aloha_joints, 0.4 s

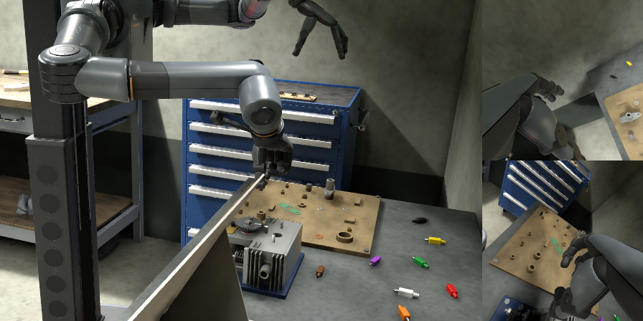R joints 10 76 -11 99 108 -71 -61, 501 -390 129, 0 0 -100, 33 94 0, 18, tips 17 22 108, 26 70 108, 6 44 74, -13 40 66. L joints 80 39 -57 104 54 -95 73, 606 -12 363, 0 0 -100, -100 0 0, 96, tips 17 13 122, 29 -106 123, 6 -107 125, -18 -107 121. Torso joints 745. Base. Camera 523 -1417 522, -7 95 -32, 99 9 4
[1.401, 0.678, -0.986, 1.808, 0.951, -1.664, 1.282, 1.00, 0.017, 0.013, 0.122, 0.029, -0.106, 0.123, 0.006, -0.107, 0.125, -0.018, -0.107, 0.121, 0.177, 1.318, -0.191, 1.726, 1.878, -1.247, -1.068, 0.19, 0.017, 0.022, 0.108, 0.026, 0.070, 0.108, 0.006, 0.044, 0.074, -0.013, 0.040, 0.066, 0.745, 0.000, 0.000, 0.000]

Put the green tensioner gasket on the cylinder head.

[1.401, 0.679, -0.986, 1.808, 0.951, -1.663, 1.282, 1.00, 0.017, 0.013, 0.122, 0.029, -0.106, 0.123, 0.006, -0.107, 0.125, -0.018, -0.107, 0.121, 0.421, 1.130, -0.387, 1.712, 1.782, -1.384, -1.140, 0.16, 0.017, 0.023, 0.107, 0.026, 0.070, 0.109, 0.006, 0.044, 0.076, -0.013, 0.040, 0.067, 0.745, 0.000, 0.000, 0.000]
